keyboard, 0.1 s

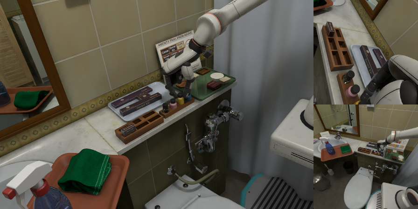R 32 517 843, 3 100 0, -99 3 17, 6, tips 22 46 176, 23 83 178, 10 64 89, -14 60 79, -31 60 72. Base. Camera 577, -6 55 83, 99 12 0

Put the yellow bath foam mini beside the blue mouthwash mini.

> f3 x6 thumb 1 1 0 ring 0 1 0
